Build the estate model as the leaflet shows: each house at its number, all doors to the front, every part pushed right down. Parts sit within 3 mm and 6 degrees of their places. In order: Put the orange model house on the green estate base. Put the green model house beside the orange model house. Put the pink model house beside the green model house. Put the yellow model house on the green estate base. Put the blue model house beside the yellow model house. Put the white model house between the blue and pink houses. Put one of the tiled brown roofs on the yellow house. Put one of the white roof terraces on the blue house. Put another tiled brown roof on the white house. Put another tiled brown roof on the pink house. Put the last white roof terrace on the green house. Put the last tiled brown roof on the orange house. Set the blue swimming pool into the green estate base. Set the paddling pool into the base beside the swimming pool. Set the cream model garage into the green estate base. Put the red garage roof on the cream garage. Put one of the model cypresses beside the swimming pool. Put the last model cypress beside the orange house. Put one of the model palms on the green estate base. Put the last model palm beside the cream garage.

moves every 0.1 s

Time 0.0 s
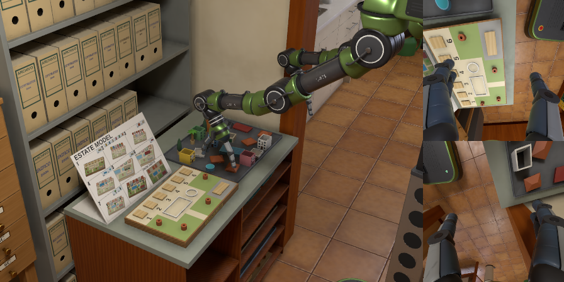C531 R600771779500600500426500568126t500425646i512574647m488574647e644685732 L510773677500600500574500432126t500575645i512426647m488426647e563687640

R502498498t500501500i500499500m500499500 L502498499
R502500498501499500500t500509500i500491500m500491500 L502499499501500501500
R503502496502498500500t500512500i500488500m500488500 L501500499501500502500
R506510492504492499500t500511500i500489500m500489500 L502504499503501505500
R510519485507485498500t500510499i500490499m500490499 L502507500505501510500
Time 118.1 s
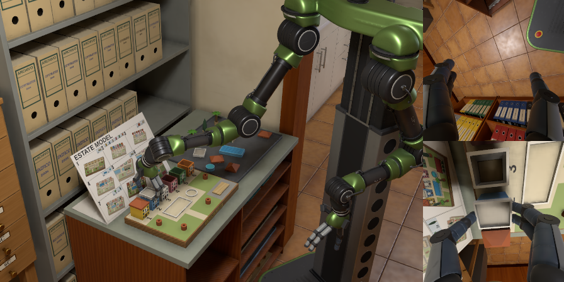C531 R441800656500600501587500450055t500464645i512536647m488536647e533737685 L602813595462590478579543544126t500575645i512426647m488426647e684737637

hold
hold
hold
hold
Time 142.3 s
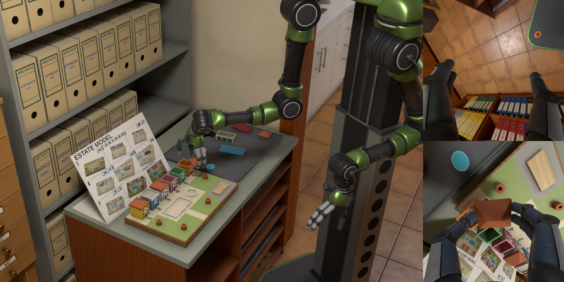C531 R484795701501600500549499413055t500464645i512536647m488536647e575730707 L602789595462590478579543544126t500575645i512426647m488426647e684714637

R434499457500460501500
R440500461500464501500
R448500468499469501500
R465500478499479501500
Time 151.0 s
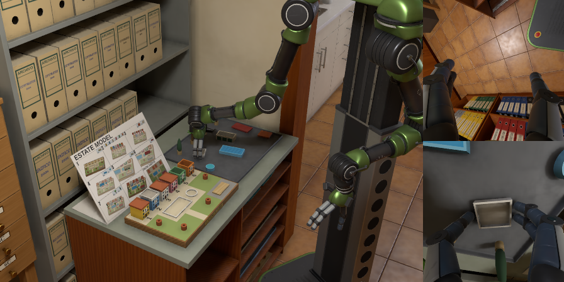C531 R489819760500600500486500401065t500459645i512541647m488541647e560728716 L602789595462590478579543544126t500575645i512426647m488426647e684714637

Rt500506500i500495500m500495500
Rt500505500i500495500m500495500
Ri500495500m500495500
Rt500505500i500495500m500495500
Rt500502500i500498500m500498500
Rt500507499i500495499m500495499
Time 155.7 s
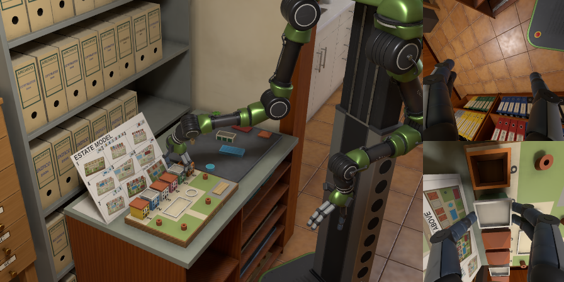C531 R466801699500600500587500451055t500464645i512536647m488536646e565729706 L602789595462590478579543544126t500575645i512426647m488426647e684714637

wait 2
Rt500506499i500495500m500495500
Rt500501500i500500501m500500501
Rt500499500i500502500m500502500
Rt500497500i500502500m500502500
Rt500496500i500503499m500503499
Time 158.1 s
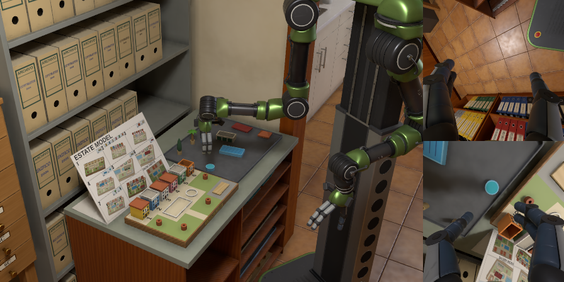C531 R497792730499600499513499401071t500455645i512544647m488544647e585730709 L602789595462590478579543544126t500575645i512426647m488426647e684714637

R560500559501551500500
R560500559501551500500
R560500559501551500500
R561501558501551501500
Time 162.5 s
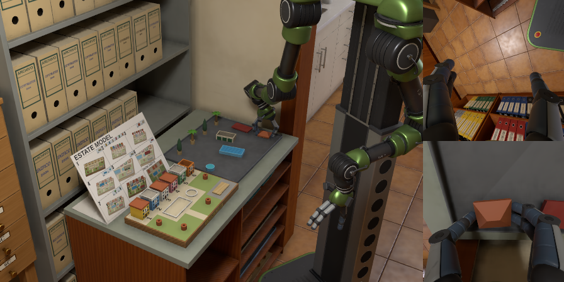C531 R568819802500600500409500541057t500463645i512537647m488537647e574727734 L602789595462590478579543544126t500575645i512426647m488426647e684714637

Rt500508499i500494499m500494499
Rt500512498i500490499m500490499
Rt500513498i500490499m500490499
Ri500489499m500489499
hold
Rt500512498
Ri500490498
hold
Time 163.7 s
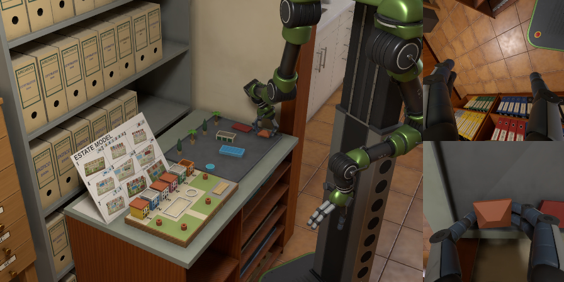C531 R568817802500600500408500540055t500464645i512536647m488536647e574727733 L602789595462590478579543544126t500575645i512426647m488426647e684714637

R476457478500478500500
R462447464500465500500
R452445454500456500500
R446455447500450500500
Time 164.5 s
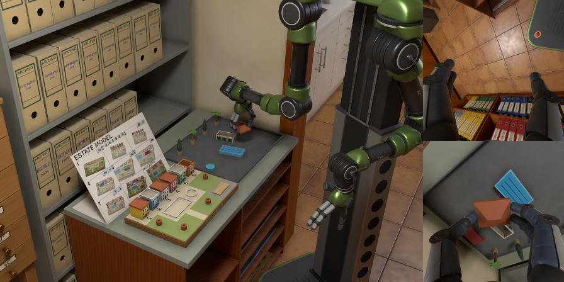C531 R536794772501600500419501442055t500464645i512536647m488536647e585730705 L602789595462590478579543544126t500575645i512426647m488426647e684714637

R442500446499447501500
R443500445499446501500
R443500446499446501500
R443500446499446501500
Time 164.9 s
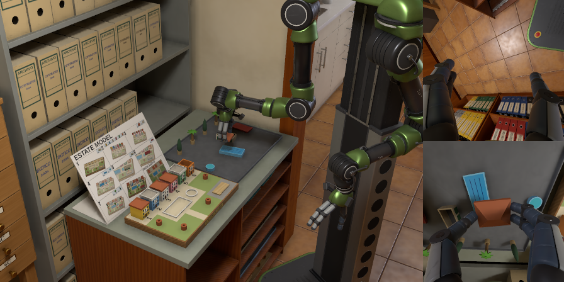C531 R517794753501600500468500405055t500464645i512536647m488536647e590730705 L602789595462590478579543544126t500575645i512426647m488426647e684714637

R442500446500447501500
R442500446499447501500
R442500446499446501500
R442500446499446501500
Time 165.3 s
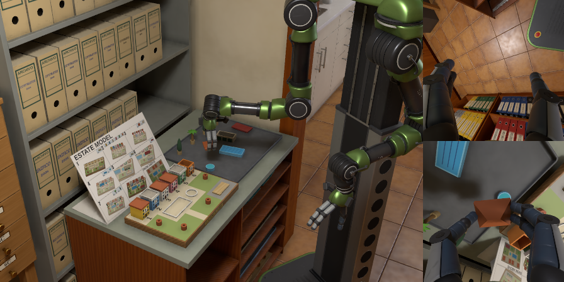C531 R498794735501600501530500404055t500464645i512536647m488536647e588730708 L602789595462590478579543544126t500575645i512426647m488426647e684714637

R442500446499446501500
R445500447499448501500
R448499451499452501500
R460499463499463502500
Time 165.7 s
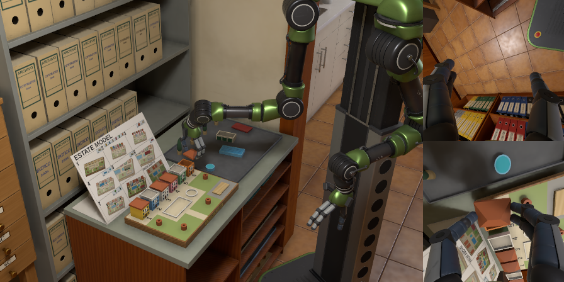C531 R480795718501600501578499437055t500464645i512536647m488536647e580730709 L602789595462590478579543544126t500575645i512426647m488426647e684714637

R473501475499475502500
R487506487
R494509494
R499510498
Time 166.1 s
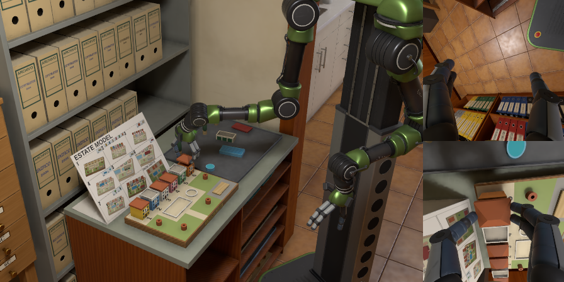C531 R475797713500600501587500450055t500464645i512536647m488536647e576730708 L602789595462590478579543544126t500575645i512426647m488426647e684714637

R500507500499499500500
hold
R500502500
hold
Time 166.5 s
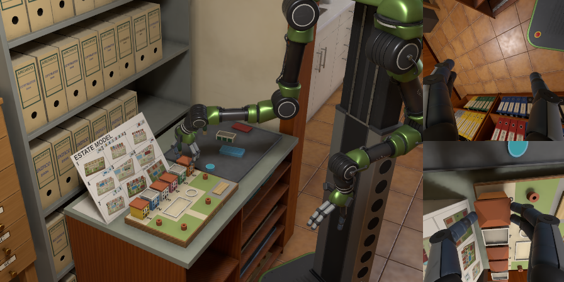C531 R475798713500600500587500451055t500464645i512536647m488536647e575730708 L602789595462590478579543544126t500575645i512426647m488426647e684714637

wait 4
R501500501
hold
R502499501
hold
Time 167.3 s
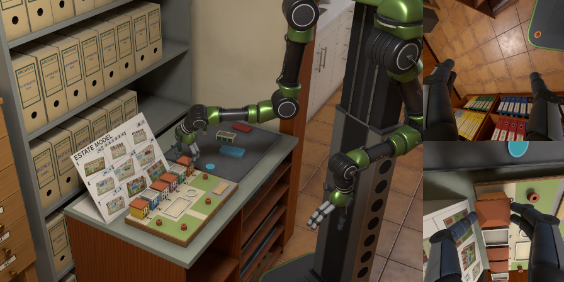C531 R475799713500600500587500451055t500464645i512536647m488536647e575730708 L602789595462590478579543544126t500575645i512426647m488426647e684714637

R501499500
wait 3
R501499500499501499500
R501500500
R500502500
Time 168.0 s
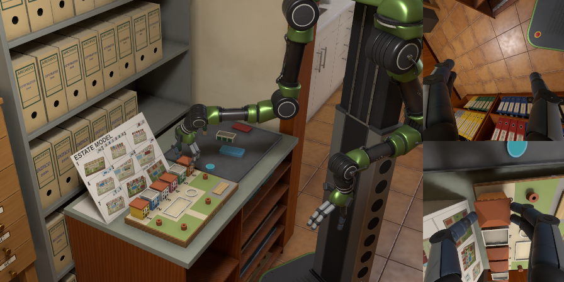C531 R475799713501600499587499450055t500464645i512536647m488536647e575730708 L602789595462590478579543544126t500575645i512426647m488426647e684714637

R500504500
R500505500
R501505500
R501505500
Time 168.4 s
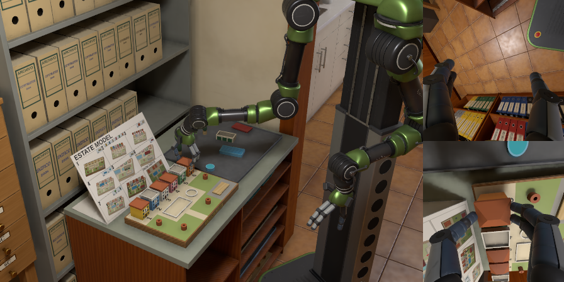C531 R475800713501600499587498450055t500464645i512536647m488536647e574730708 L602789595462590478579543544126t500575645i512426647m488426647e684714637

R501504500
hold
hold
hold
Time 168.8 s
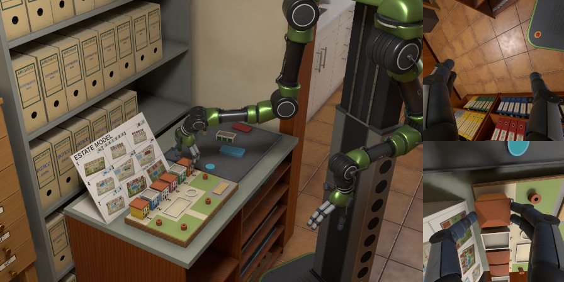C531 R475801713501600499587498450056t500464645i512536646m488536647e574730708 L602789595462590478579543544126t500575645i512426647m488426647e684714637

Rt500506499i500495499m500495499
Rt500500501i500500501m500499500
Rt500498500i500501500m500501500
Rt500497500i500503500m500503500
Rt500497500i500504500m500504500
Rt500494500i500507500m500507500
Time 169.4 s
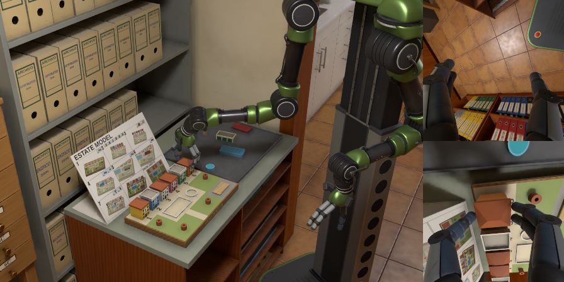C531 R475801713501600499587498450063t500460645i512540647m488539647e574730708 L602789595462590478579543544126t500575645i512426647m488426647e684714637

Ri500505500
Rt500496500
Rm500501500
hold
R500497500
R500491500
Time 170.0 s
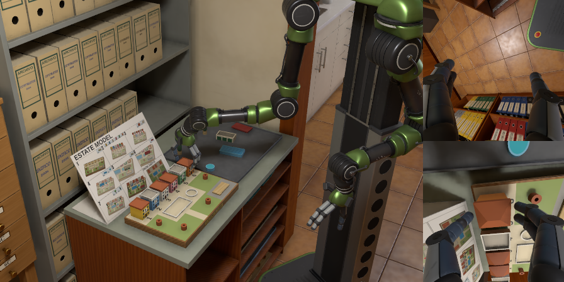C531 R475801713501600499587498450071t500455645i512544647m488544647e574730708 L602789595462590478579543544126t500575645i512426647m488426647e684714637

R503482502499502500500
R508473507500505500500
R519472517500513500500t500502500i500498500m500499500
R533480531500524500500t500506500i500496500m500496500
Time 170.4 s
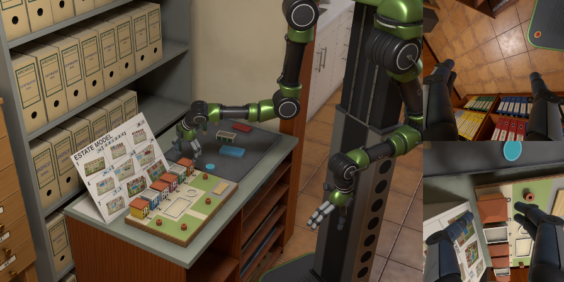C531 R476795714501600499585498447071t500455645i512544647m488544647e577730709 L602789595462590478579543544126t500575645i512426647m488426647e684714637

R546490543500534500500t500502500i500499500m500499500
R555497551500540500500m500499500
R558499554501543500500t500498500
R559499556501545500500
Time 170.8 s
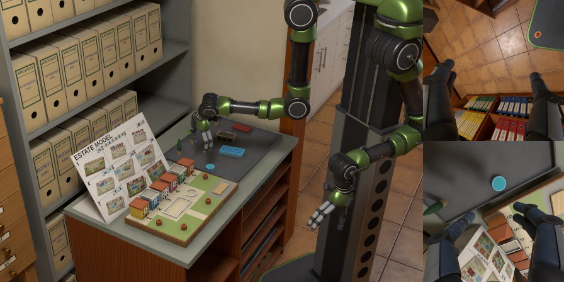C531 R493791731500600498553498415067t500458645i512542647m488542647e588730708 L602789595462590478579543544126t500575645i512426647m488426647e684714637

R559500556501545499500
R560500556501545499500
R559501555502544499500
R557502553502543499500
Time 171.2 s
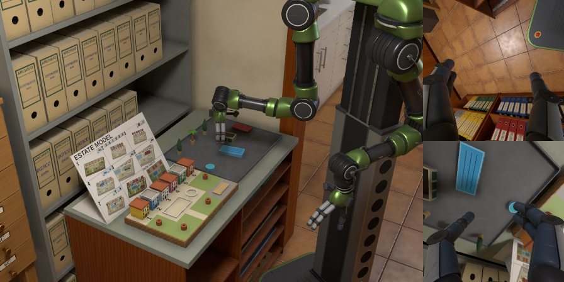C531 R513791751499600498503498400068t500457645i512542647m488542647e595729704 L602789595462590478579543544126t500575645i512426647m488426647e684714637

R548509545501536499500
R535522532501526498500
R520536519501515498500
R509547509
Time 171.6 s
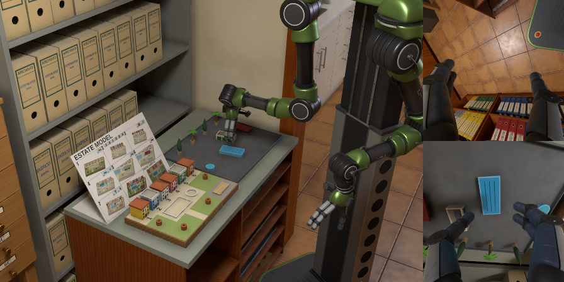C531 R526797763499600499469499405068t500457645i512542647m488542647e593730701 L602789595462590478579543544126t500575645i512426647m488426647e684714637

R503546503
R501535500
R501521499
R501509500
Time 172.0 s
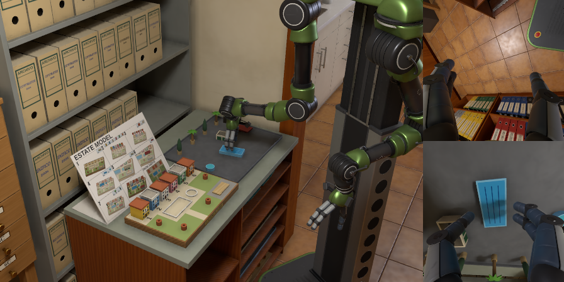C531 R527811764500600500467500406068t500457645i512542647m488542647e591730703 L602789595462590478579543544126t500575645i512426647m488426647e684714637

hold
hold
hold
R499500500
R499501500
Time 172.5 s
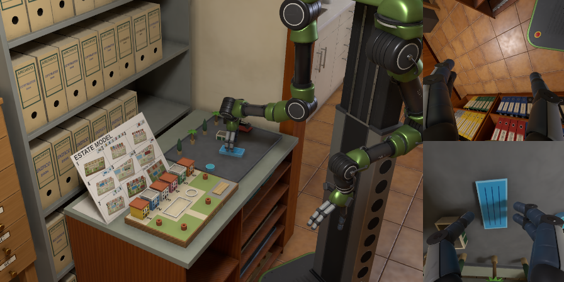C531 R527811764500600500467500406068t500457645i512542647m488542647e590730703 L602789595462590478579543544126t500575645i512426647m488426647e684714637

R499508500
R500514500
R500518500
R500518500
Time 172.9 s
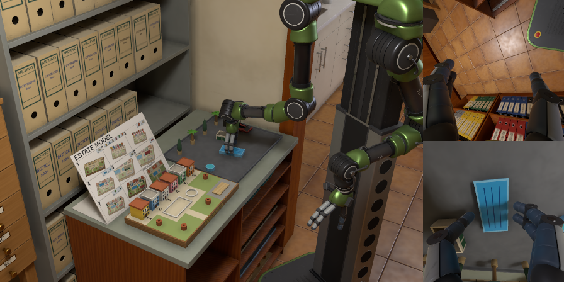C531 R527815764500600500467500406068t500457645i512542647m488542647e589730704 L602789595462590478579543544126t500575645i512426647m488426647e684714637

R500513500
hold
hold
hold
Rt500504500i500496500m500496500
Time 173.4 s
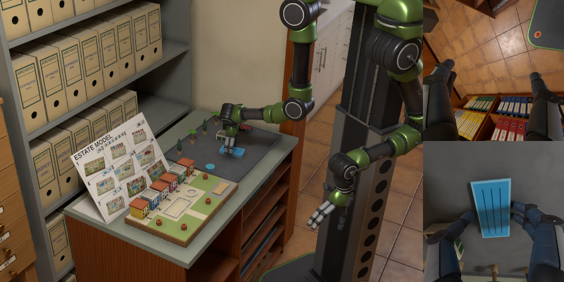C531 R527818764500600500467500406068t500457645i512542647m488542647e588730705 L602789595462590478579543544126t500575645i512426647m488426647e684714637

Rt500512500i500488500m500488500
Rt500503500i500497500m500498500
Rt500502500i500498500m500498500
Rt500502500i500498500m500498500
Rt500508499i500494499m500493499
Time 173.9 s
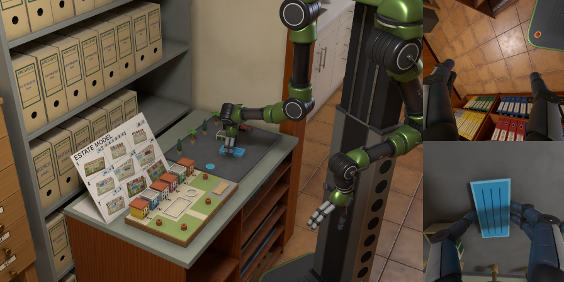C531 R527818764500600500467500406056t500463646i512536647m488536647e588730705 L602789595462590478579543544126t500575645i512426647m488426647e684714637

Rt500512498i500490499m500490499
Rt500513497i500490498m500490498
Rt500513497i500490498m500489498
Ri500490498
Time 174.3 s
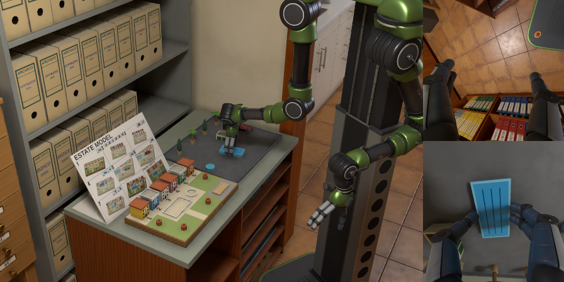C531 R527818764500600500467500406051t500466645i512534646m488534647e588730705 L602789595462590478579543544126t500575645i512426647m488426647e684714637

hold
hold
R500494499
R498487496500499500500
R493472485500495500500
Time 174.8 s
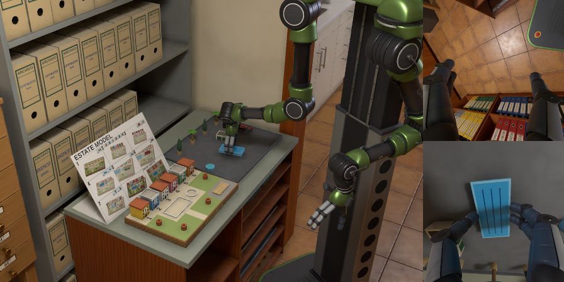C531 R526816764500600500468500405051t500466645i512534646m488534647e589730704 L602789595462590478579543544126t500575645i512426647m488426647e684714637

R486458472500490500500
R477447456500484500500
R471445444500480500500
R467455436499477500500
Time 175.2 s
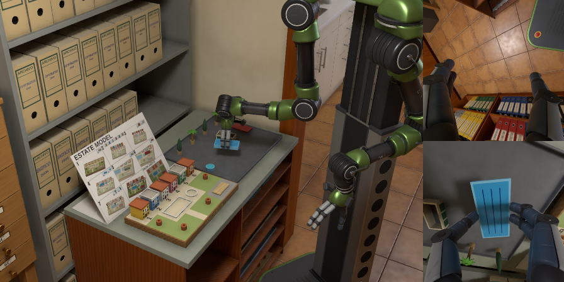C531 R518799749500600501486501401051t500466645i512534646m488534647e596729703 L602789595462590478579543544126t500575645i512426647m488426647e684714637

R466470433499476500500
R464485433499476500500
R464494433499476500500
R464498433499476500500
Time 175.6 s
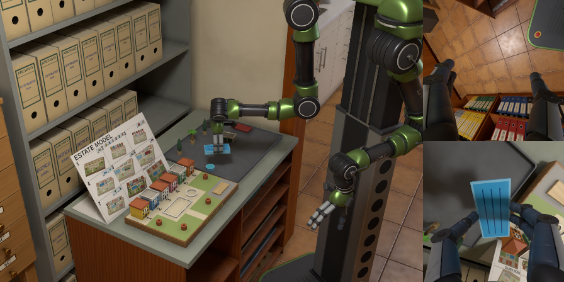C531 R507793726500600501514501401051t500466645i512534646m488534647e596729708 L602789595462590478579543544126t500575645i512426647m488426647e684714637

R465500432499476500500
R464500432499476500500
R465500432499476500500
R465500433499475500500
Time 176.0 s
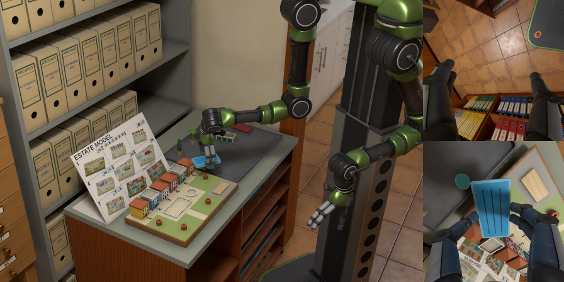C531 R495793703500600501541501409051t500466645i512534646m488534647e586730710 L602789595462590478579543544126t500575645i512426647m488426647e684714637

R465500433498475500500
R464500433498476500500
R464499432499476500500
R465499432499476500500
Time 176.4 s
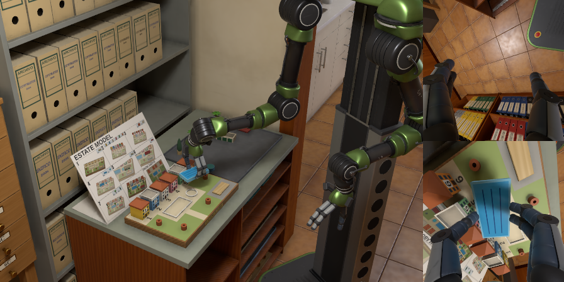C531 R483794680501600501565500424051t500466645i512534646m488534647e573730705 L602789595462590478579543544126t500575645i512426647m488426647e684714637

R465500433499476501500
R467504436499476501500
R469510441499478501500
R476523454499483500500
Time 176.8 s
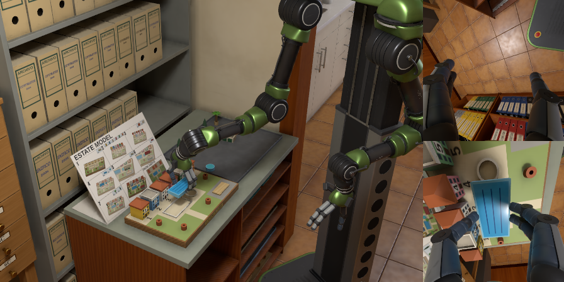C531 R472796659500600501583500444051t500466645i512534646m488534647e560727695 L602789595462590478579543544126t500575645i512426647m488426647e684714637

R485534470499489500500
R493534485
R498526495
R500515500
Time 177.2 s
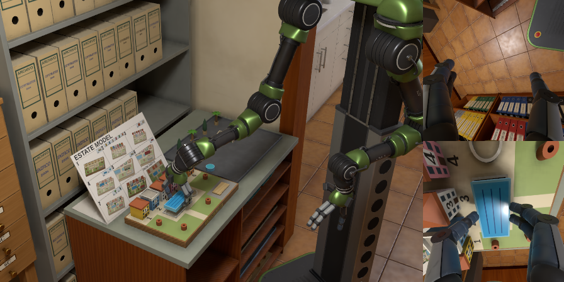C531 R469806653501600500587500450051t500466645i512534646m488534647e553724689 L602789594462590478579543544126t500575645i512426647m488426647e684714637

R501508501
R501504501
hold
hold
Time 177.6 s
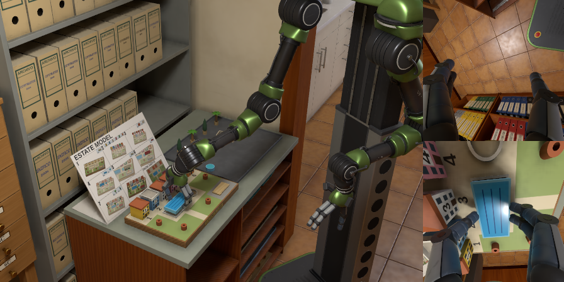C531 R469808653500600500587500450051t500466645i512534646m488534647e552724689 L602789595462590478579543544126t500575645i512426647m488426647e684714637

hold
R501500501
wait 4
R500500501500499500500
R499501501
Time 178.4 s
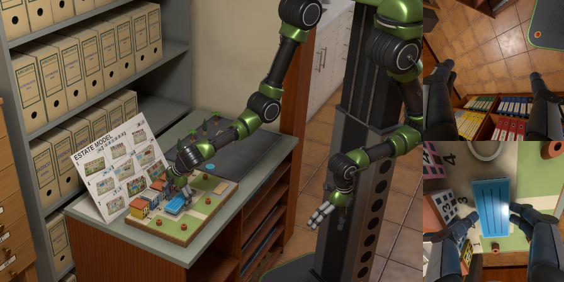C531 R469809653500600500587500451051t500466645i512534646m488534647e552724689 L602789595462590478579543544126t500575645i512426647m488426647e684714637

R499503501
R500505501
R501506501499500500500
R501506500
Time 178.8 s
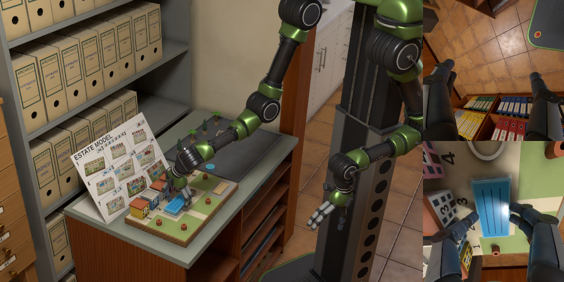C531 R469811653501600500587499451051t500466645i512534646m488534647e551723689 L602789595462590478579543544126t500575645i512426647m488426647e684714637

R501506500
R500504500
hold
R501501501
R501501501
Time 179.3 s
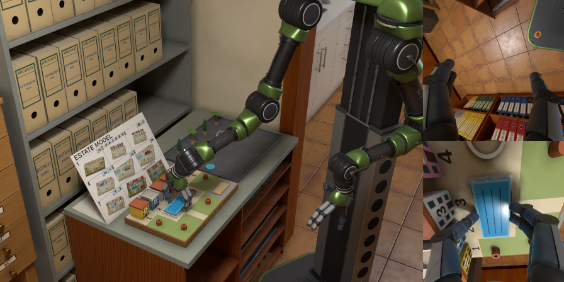C531 R469812653501600499587499451051t500466645i512534646m488534647e551723688 L602789595462590478579543544126t500575645i512426647m488426647e684714637

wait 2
Rt500506499i500495499m500494499
Rt500499500i500499500m500499500
Rt500498500i500501500m500501500
Rt500498500i500503500m500503500
Rt500497500i500504500m500504500
Rt500493500i500507500m500507500
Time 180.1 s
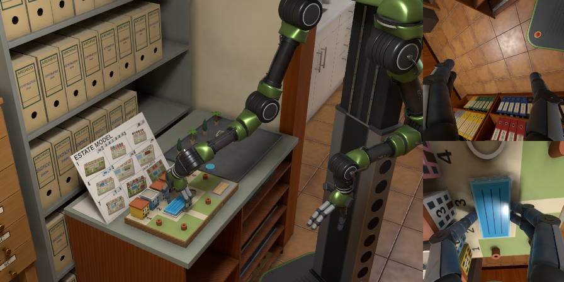C531 R469812653501600499587499451057t500463645i512537646m488537646e551723689 L602789595462590478579543544126t500575645i512426647m488426647e684714637

Rt500492500i500507500m500507500
Rt500495500i500504500m500504500
Ri500501500m500501500
hold
R501497500
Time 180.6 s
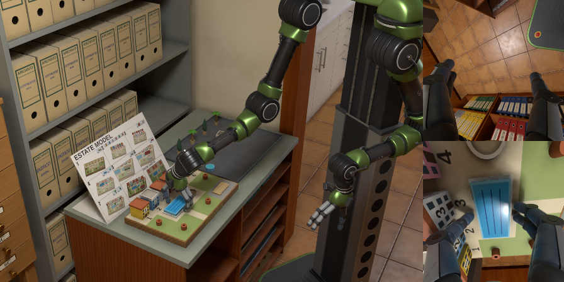C531 R469812653501600499587499451069t500457645i512543646m488542647e551723689 L602789595462590478579543544126t500575645i512426647m488426647e684714637

R501492500
R502480503
R504464509500501500500
R510455522500503500500t500505500i500495500m500495500
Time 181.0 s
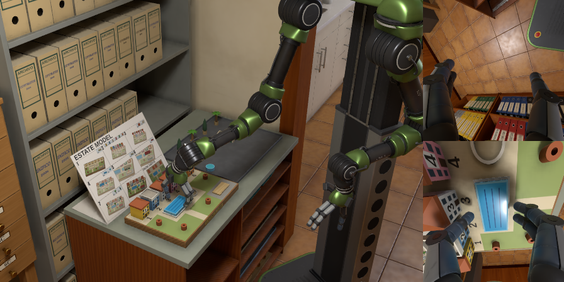C531 R469805655500600499587499450069t500457645i512542646m488542647e554724690 L602789594462590478579543544126t500575645i512426647m488426647e684714637

R518455540500506500500
R526466557501508500500t500505500i500495500m500495500
R530480567501510500500t500505500i500495500m500495500
R531491571501511500500t500505500i500495500m500495500
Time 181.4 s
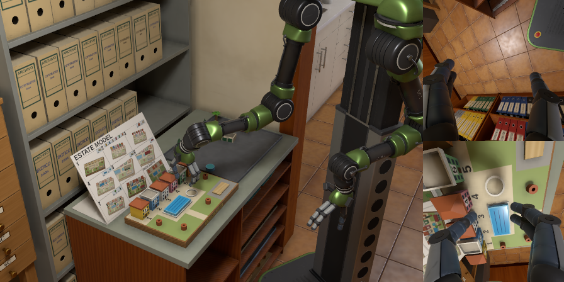C531 R477794673500600499582500442056t500463645i512536646m488536647e567729701 L602789595462590478579543544126t500575645i512426647m488426647e684714637

R532497573501511500500i500497500m500497500
R532499573501511500500i500498500m500498500
R532500572501511500500t500504500i500497500m500497500
R532500572501511500500t500500501i500499500m500499500
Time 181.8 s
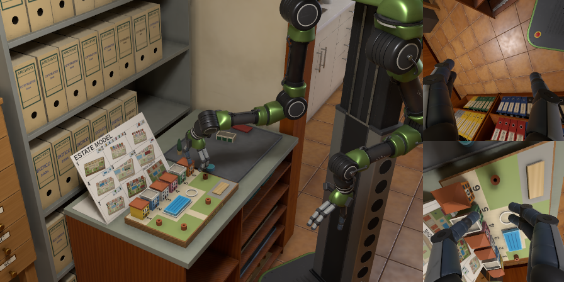C531 R487793698500600499574500432049t500467645i512533646m488533647e582731709 L602789595462590478579543544126t500575645i512426647m488426647e684714637

R532500572501511500500t500499500
R532500571501510500500
R531500568501510500500
R526506557501508500500
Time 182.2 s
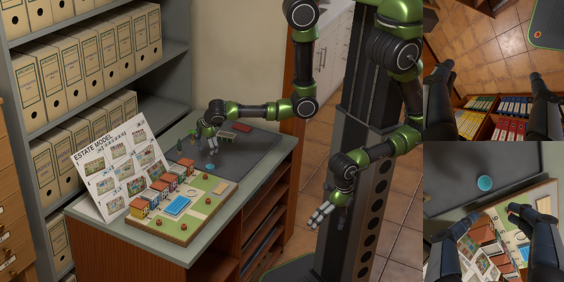C531 R498793722500600499565500424051t500465645i512533646m488533647e594730709 L602789595462590478579543544126t500575645i512426647m488426647e684714637

R519516541501506500500
R510529524
R504542511
R501543504
